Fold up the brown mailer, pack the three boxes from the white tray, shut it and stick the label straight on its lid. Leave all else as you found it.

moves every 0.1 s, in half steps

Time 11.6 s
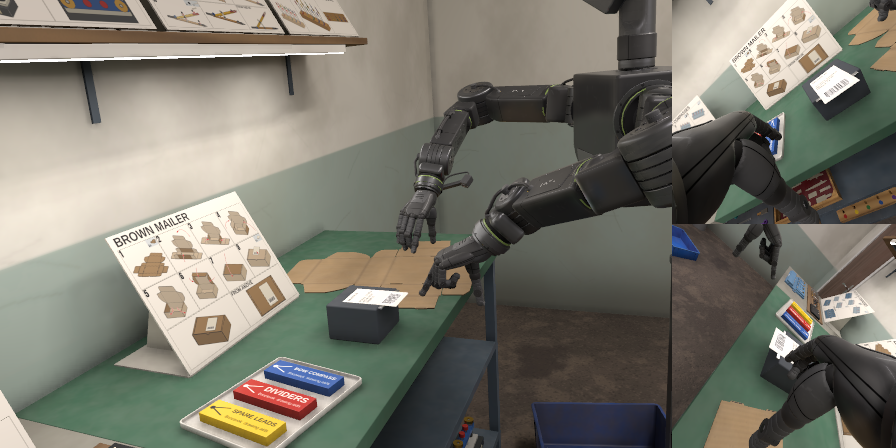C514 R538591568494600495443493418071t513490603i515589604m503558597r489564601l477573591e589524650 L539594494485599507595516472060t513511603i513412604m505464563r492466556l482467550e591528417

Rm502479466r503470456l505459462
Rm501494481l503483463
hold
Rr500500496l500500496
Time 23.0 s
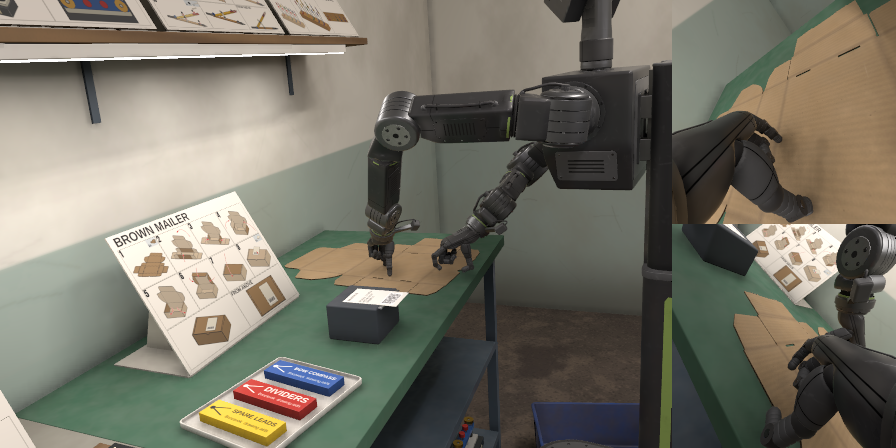C514 R559624610482598493402481499032t513509591i513570592m505537562r492534555l482533550e629573678 L521624632499600499507499400048t512501603i512417604m505464562r492466556l482467550e529524562

R488526507 Li502501501
R484516509 Lt503501500
R479508511 L502532496i502502501
R479504513 Li502503501
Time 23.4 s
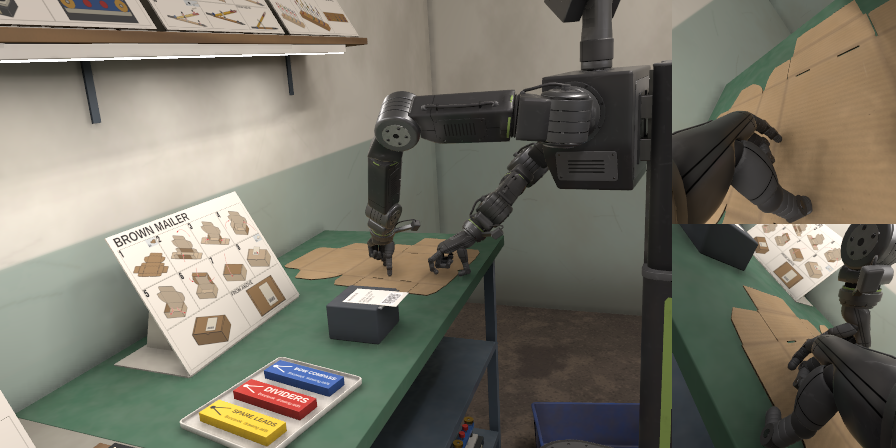C514 R557626612482598493402482499032t513509591i513570592m505537562r492534555l482533550e629574677 L521624632499600499507499400048t512500603i512416604m505464562r492466556l482467550e529524562

R484504509 Lt504503500i502504501
Rt499500500 Lt504503501
R492504504 Lt505503501i503504502
Rt497501500 Li503505502
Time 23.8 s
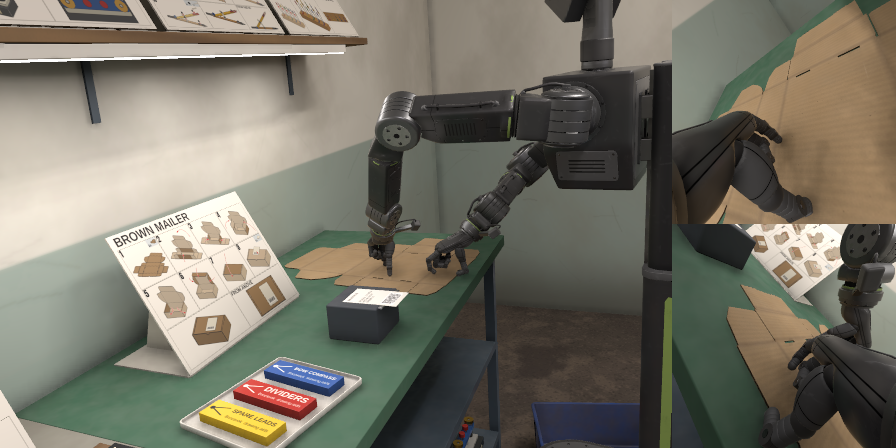C514 R556626612482598493402482499033t515508591i513570592m505537562r492534555l482533550e628573678 L521624632499600499507499400048t511501604i512418604m505464562r492466556l482467550e529524562

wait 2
R492500504t496501500 Lt506503500
R490498504t496502500 Li503505501
R490492506e494490506 Li504505501
R488488507t495503500 Lt506502500
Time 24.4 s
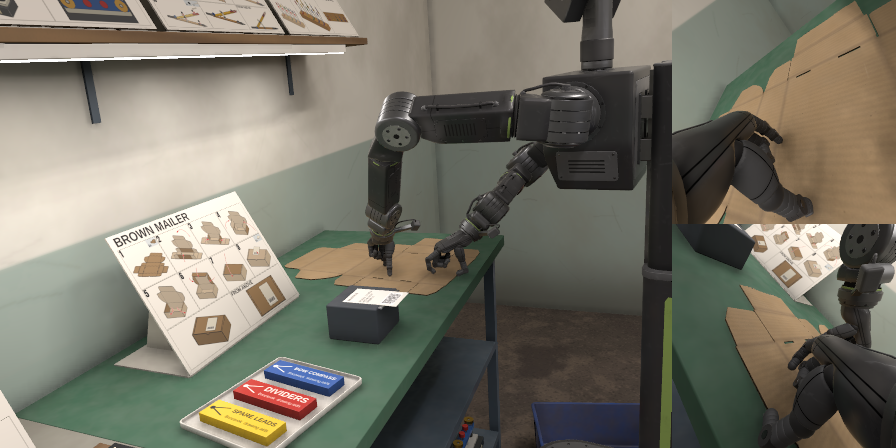C514 R556626612482598493402482499034t515507592i513570592m505537562r492534555l482533550e628573678 L521624632499600500507500400048t512501604i512418605m505464562r492466556l482467550e529524562

R486484507
R486480509t493505498
R484478509 Lt505501500i503506501
R484474509t492507497
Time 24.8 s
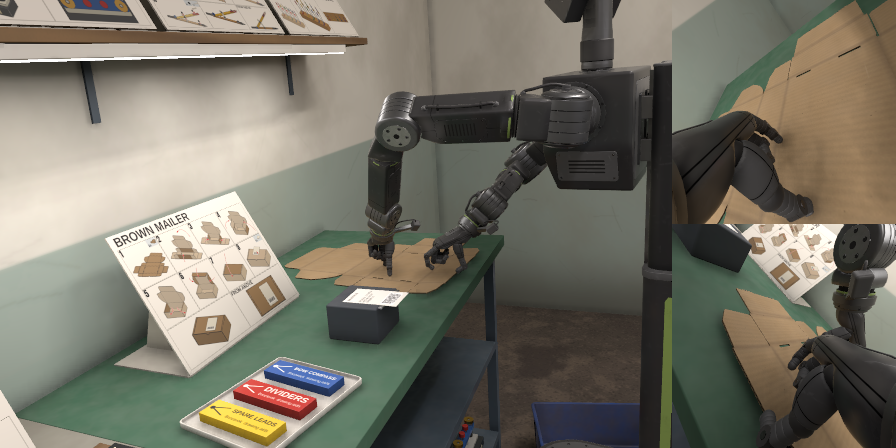C514 R555624613482598493402482500036t516505593i513570592m505537562r492534555l482533550e627571679 L521624632499600500507500400048t512501604i512418604m505464562r492466556l482467550e529524562

R479470511t491508497 Lt505500500
R475466513t490509496 Lt505500501
R471464517t490510495 Li504508502
R471464521t489511495 Lt505500501
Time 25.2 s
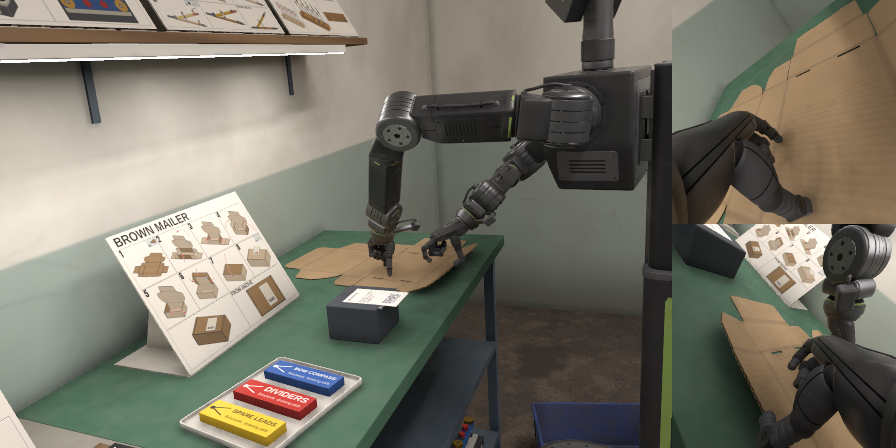C514 R553618613482598493402482500037t516504593i513570592m505537562r492534555l482533550e625569680 L521624632499600499507499400047t511500604i512417604m505464562r492466556l482467550e529524563

R497470524t489511494e507474522
R531484527t489511494e533482530
R563522531t491508495e563500531 Li503509501
R581552530t503496501e581516526 Lt504499501
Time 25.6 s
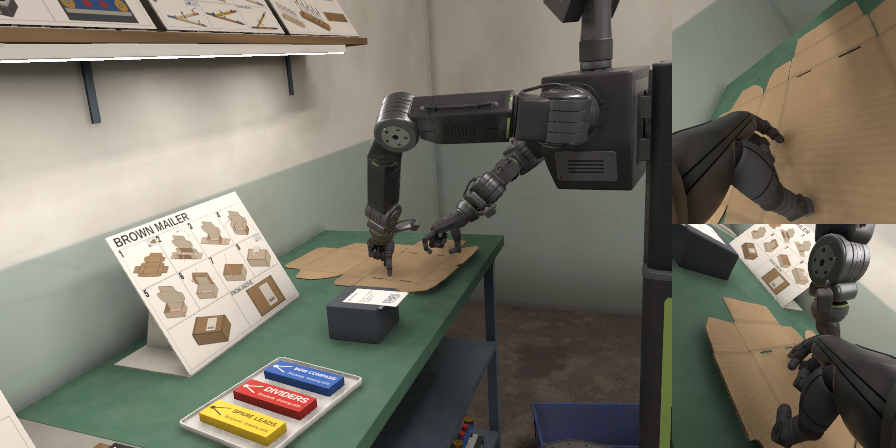C514 R556615617482598493402482500024t505517588i513570592m505537562r492534555l482533550e629566683 L521624632500600500507500400048t513502604i514419605m505464562r492466556l482467550e529524562

R570568537t507492503e579518522
R548566546e567510519 Lt503497501
R519546555e549494520 Li501507501
R499522558502500500500e533482520
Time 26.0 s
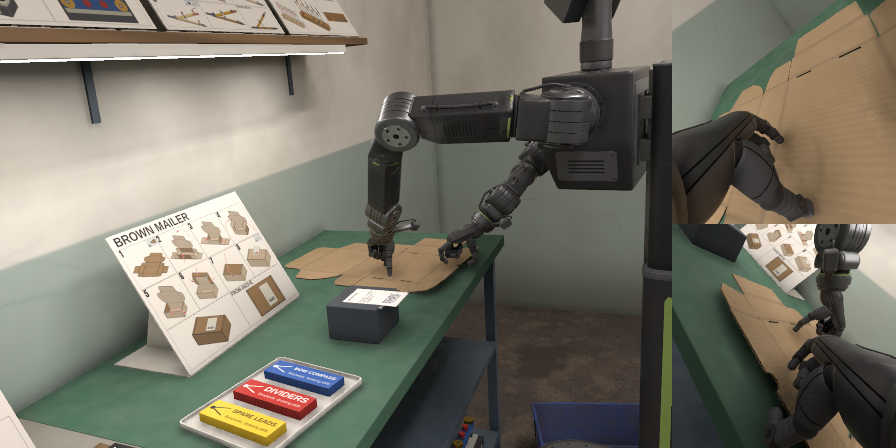C514 R566625625481598493402481499032t512509591i513570592m505537562r492534555l482533550e640568687 L521624632499600500507500400048t512502604i514419604m505464562r492466556l482467550e529524562

R489496558512506509500e523484515 Lt503496501
R484476551519510515500
R476456541519510515500
R464442534 Lt502496501i501508502
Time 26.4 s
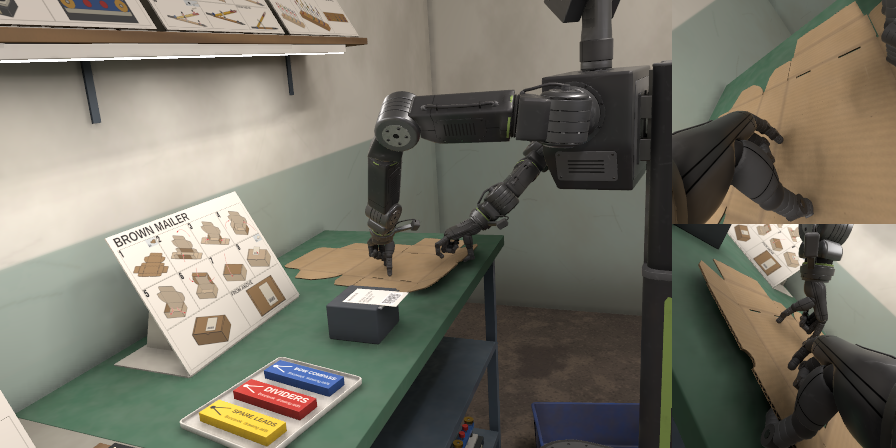C514 R564622633475597501403475501033t513508591i513570592m505537562r492534555l482533550e644565689 L521624632499600500507500400048t511502604i513419604m505464562r492466556l482467550e529524562

R452440534
R440446535 Li501508502
R430464541 Lt503496500
R426482543t497503499e464470504
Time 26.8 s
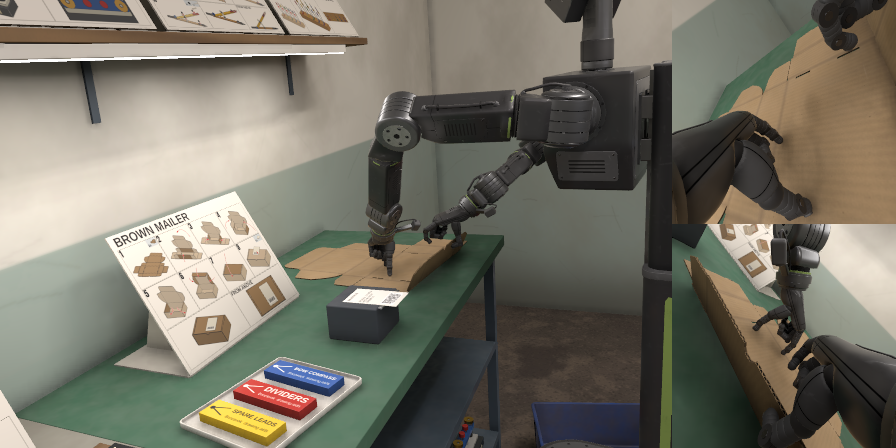C514 R557615638474596504404474502034t515507592i513570592m505537562r492534555l482533550e640561691 L521624632499600500507500400047t511501604i512419605m505464562r492466556l482467550e529524562

R428500543t496503499
R434514539 Lt503496501
R444520531 Li502509501
R457524526t496503499 Lt503496501
